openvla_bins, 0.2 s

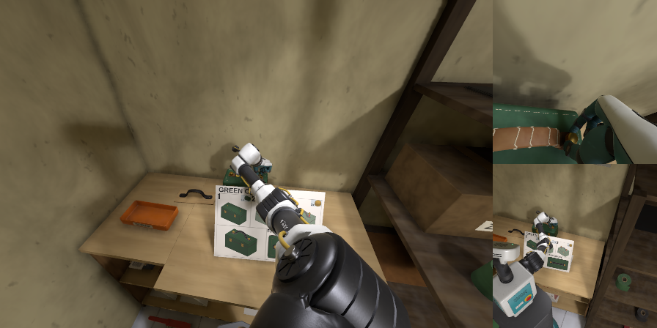R 71 57 960, 1 80 60, 64 -46 61, 3, tips 16 34 124, 16 61 126, 6 44 71, -10 40 63, -21 39 57. Base. Head -54 37. Camera 1568, 0 -80 -60

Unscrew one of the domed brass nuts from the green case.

128 128 128 128 82 92 0 128 128 128 128 128 128 128 128 127 128 128 127 128 128 127 128 128 128 128 128
